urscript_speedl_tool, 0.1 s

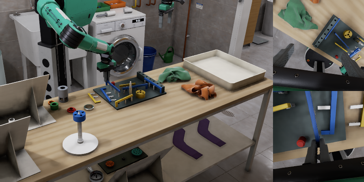R -146 946 1865, 0 100 1, -84 1 -55, 7. L 198 602 1962, 0 100 0, -50 0 -87, 110. Base. Camera 1017, 2 48 88, 100 -4 0

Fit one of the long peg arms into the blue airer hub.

speedl(in_tool([0.002, 0.001, -0.114, 0.00, 0.00, 0.00]), a=5) # right
rq_move(254) # right
speedl(in_tool([0.000, 0.000, 0.000, 0.00, 0.00, 0.00]), a=5) # left
rq_move(0) # left
set_base([0.000, 0.000, 0.00])
